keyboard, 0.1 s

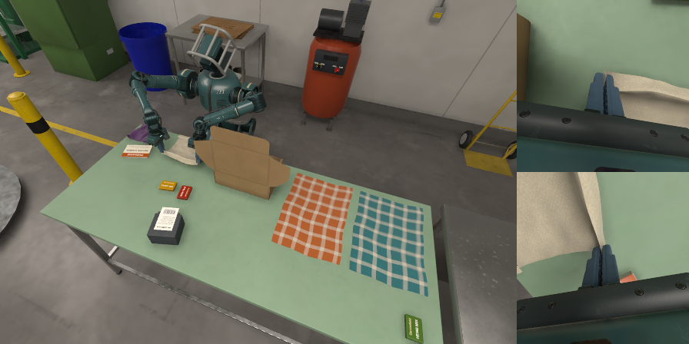R -514 978 1051, 1 100 -1, -36 -1 -93, 2. L -298 978 971, -12 94 -32, -93 0 36, 2. Base. Camera 1857, 2 74 68, 100 -2 0

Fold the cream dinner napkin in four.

R> a1 r14 w2 k1 x1 L> a1 r13 w3 k1 j1 x1
